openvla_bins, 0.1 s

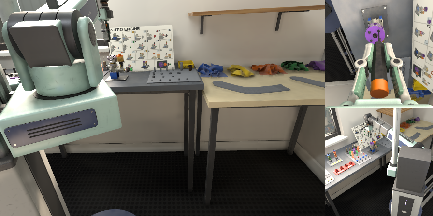R -296 -380 1000, 5 90 44, 14 -44 89, 17. Base. Camera 1161, -5 -90 -44

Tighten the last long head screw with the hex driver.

128 128 128 129 135 132 0 128 128 128
